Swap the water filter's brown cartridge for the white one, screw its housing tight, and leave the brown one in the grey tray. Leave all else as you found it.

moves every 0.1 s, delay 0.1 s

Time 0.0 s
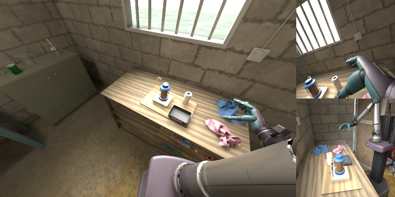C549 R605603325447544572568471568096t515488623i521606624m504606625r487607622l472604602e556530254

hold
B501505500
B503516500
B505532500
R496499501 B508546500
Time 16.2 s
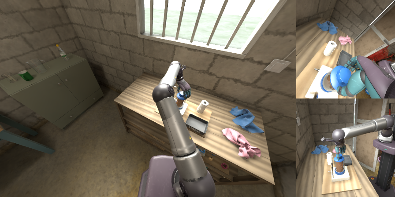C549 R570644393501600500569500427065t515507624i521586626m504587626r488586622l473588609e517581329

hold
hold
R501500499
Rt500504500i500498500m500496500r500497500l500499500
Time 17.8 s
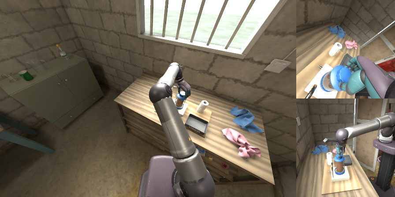C549 R570645393499600500585501447041t516520624i520577625m503576626r488569622l472571609e512576324

R501499498501429499500
R500499498501428499500
R500499498501429500500
R501500498500432500500
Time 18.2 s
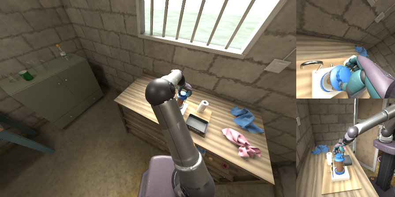C549 R570644393499600500594501533041t516520624i520577625m504575626r488569622l472570609e509558310

R500500498501438500500
R500500498501445500500e578468478
R500500498501451500500e577479482
R501500498501455500500e577488485
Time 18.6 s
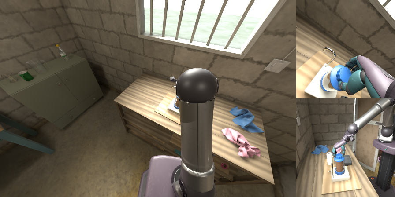C549 R570644393500600499556501583041t517520624i520577625m504575626r488569622l472570609e530543300

R501500498500456501500t501540484e576496487
R501500498500455501500e574503490
R501500499500453501500
R501500499500445502500
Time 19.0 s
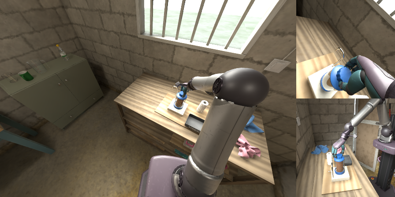C549 R570644392502600499502501600041t516521624i520577625m503576626r488569622l472570609e553540295

R501499499500437502500
R501499499500431502500
R501499499500428502500
R501499499499427502500e537554538
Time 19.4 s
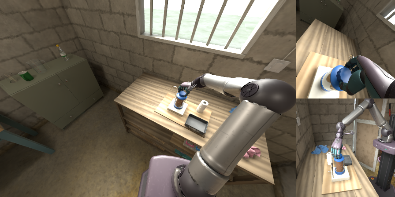C549 R569644393502600500444501583041t515520624i520577625m503576626r488569622l472570609e577548296

R501499499499428502500
R501499499499430501500
R501499499499435501500
R501499499498446501500
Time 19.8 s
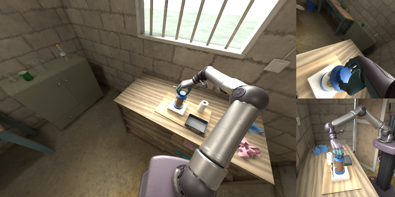C549 R570644393501600502400501506041t515520624i520576625m504575626r488569622l472570609e586565308

R501499499498459500500
R501499498498475500500
hold
hold
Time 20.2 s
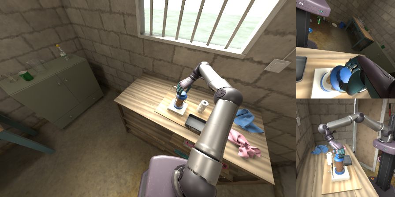C549 R570644393500600501408500462041t515520624i521576625m504575626r488569622l472570609e583578320

hold
R500499498500500500500
hold
Rt503539486i500475493m501485495
Rt501520496i500488498m501493498
R500499498500501500500t500499500i499500500m500500501
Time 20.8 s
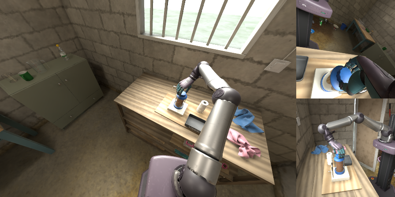C549 R570644393500600500408500460041t514520624i521576625m504576626r488569622l472570609e582579321

R501499498500507500500t500498500i499502500m500502500r500503500l500503500
R501500499500515500500t500497500i500505500m500504500r500505500l500505500
R501500499500528500500t501488499i500512500m500511499r500513500l500516500
R500499498500540500500t501487500i500512500m500513499r500513500l501515500
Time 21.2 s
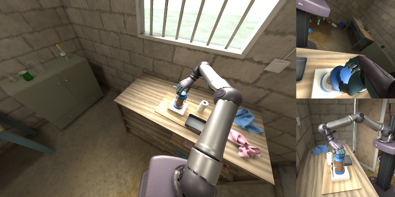C549 R570644392500600500406500466047t514516624i520579626m504578626r488571622l472573609e583578319

R500499498500552500500t501492500i500505500m500506499r500512499
R500498497501560500500t500499500i500498499m500500499l500504500
R500499498501564500500i501497500r500503500l500501500
R500499498501566500500
